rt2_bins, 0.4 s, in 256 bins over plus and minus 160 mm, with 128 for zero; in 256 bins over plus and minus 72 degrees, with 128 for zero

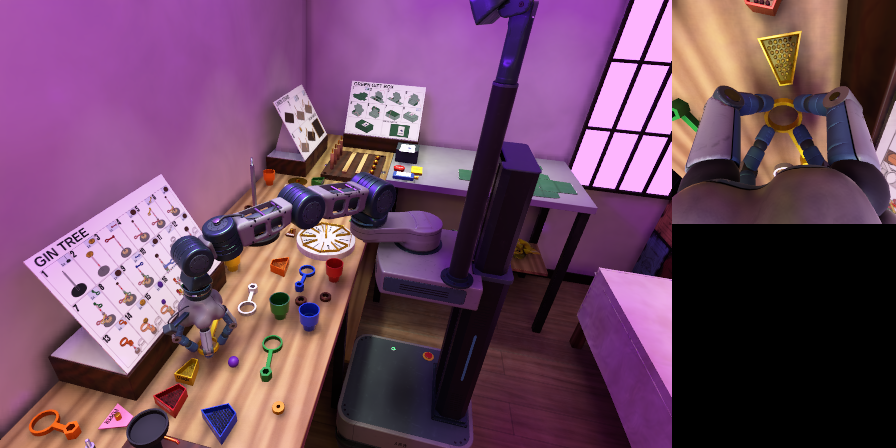R 529 505 40, 0 0 -100, 59 -81 0, 44, tips 0 -31 156, 30 0 156, 0 32 157, -33 0 157. Base. Camera 90 1104 802, 18 -84 -51, -97 -24 4

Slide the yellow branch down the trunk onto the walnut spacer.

0 133 71 173 128 129 143 209 128 128 128 128 128 128 128 128 128 128 128 128 128 128 128
